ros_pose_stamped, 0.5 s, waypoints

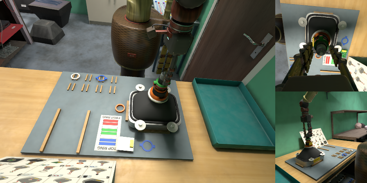R 619 178 1040, -1 0 -100, 97 25 -1, 50. Base. Camera 1040 96 1400, -66 -1 -75, -13 99 10
pose: {position: {x: 0.6191, y: 0.1779, z: 1.0400}, orientation: {x: -0.613, y: -0.790, z: 0.004, w: 0.003}}
gripper: {position: 0.0503}
base: {forward: 0.0000, left: 0.0000, turn_left: 0.000}

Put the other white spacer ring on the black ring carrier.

pose: {position: {x: 0.6231, y: 0.1361, z: 1.0919}, orientation: {x: -0.619, y: -0.786, z: 0.004, w: 0.001}}
